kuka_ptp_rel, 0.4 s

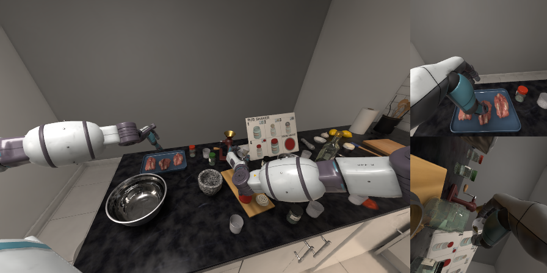R joints 101 18 -125 100 -18 -68 48, 806 63 1056, 93 -32 -16, 34 93 14, 45, tips 21 25 153, 29 89 155, 6 91 155. L joints 75 88 -75 117 34 -55 107, 654 533 1114, 45 -19 -87, -64 -75 -17, 73, tips 22 -11 154, 30 -105 155, 6 -104 155. Torso joints 551. Base. Camera 136 33 1555, 80 31 -51, 37 -93 0

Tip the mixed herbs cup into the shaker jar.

R: PTP_REL {A1 -1.72, A2 2.08, A3 0.00, A4 0.43, A5 -8.52, A6 4.66, A7 -14.02}
R: GRIP(41.0)
R: SET_thumb({thumb_x 0.0, thumb_y -1.4, thumb_z 0.3})
R: SET_index({index_x 0.8, index_y 1.0, index_z 0.0})
L: PTP_REL {A1 0.11, A2 0.06, A3 0.10, A4 0.12, A5 0.04, A6 -0.09, A7 -0.02}
L: GRIP(73.5)
